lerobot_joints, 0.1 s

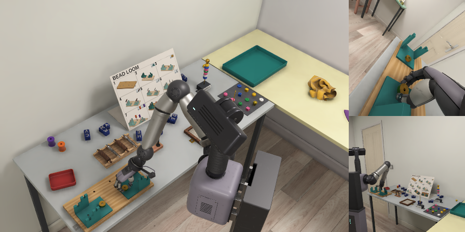R joints 131 22 20 126 1 15 -55, 419 -40 841, -1 1 -100, 70 71 0, 20, tips 12 22 104, 20 53 105, 5 55 105, -8 36 47. Torso joints 741. Base. Camera -48 847 2210, 22 -70 -68, -93 -35 7
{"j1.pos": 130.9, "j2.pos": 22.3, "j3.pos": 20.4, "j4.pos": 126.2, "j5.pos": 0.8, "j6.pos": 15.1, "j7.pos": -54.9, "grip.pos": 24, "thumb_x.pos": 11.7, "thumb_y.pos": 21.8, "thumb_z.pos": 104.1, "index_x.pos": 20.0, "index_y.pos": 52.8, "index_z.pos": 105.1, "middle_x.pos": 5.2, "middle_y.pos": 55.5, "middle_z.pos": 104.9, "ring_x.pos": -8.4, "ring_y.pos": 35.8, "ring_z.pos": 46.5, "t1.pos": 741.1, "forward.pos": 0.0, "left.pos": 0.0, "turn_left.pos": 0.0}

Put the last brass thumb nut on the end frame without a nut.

{"j1.pos": 132.4, "j2.pos": 9.6, "j3.pos": 23.4, "j4.pos": 131.3, "j5.pos": 30.3, "j6.pos": 37.9, "j7.pos": -39.8, "grip.pos": 6, "thumb_x.pos": 13.7, "thumb_y.pos": 33.0, "thumb_z.pos": 101.1, "index_x.pos": 19.1, "index_y.pos": 47.9, "index_z.pos": 103.7, "middle_x.pos": 5.1, "middle_y.pos": 50.1, "middle_z.pos": 103.2, "ring_x.pos": -8.3, "ring_y.pos": 35.4, "ring_z.pos": 46.9, "t1.pos": 741.3, "forward.pos": -0.1, "left.pos": 0.2, "turn_left.pos": 0.0}
